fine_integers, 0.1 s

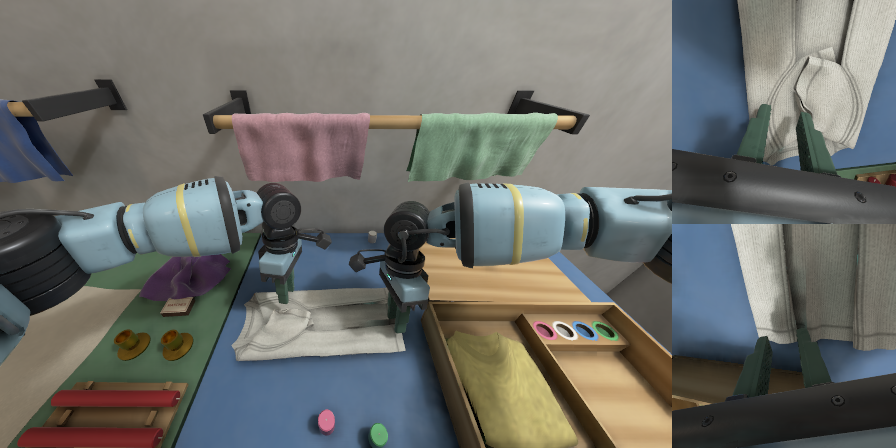R 456 -123 46, -27 -1 -96, 95 16 -27, 26. L 516 111 53, -20 2 -98, -97 16 20, 27. Base. Head 0 38. Camera 215 0 480, 79 0 -61, 0 -100 0
45559,-12295,4643,-18930,-22275,2706,2648,51645,11096,5276,19404,-22845,-2139,2726,0,0,0,11,6615

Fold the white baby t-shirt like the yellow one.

45487,-12309,5579,-18506,-23716,1604,2948,51820,10191,6032,18896,-24197,-1117,2726,3,-1,0,8,6628
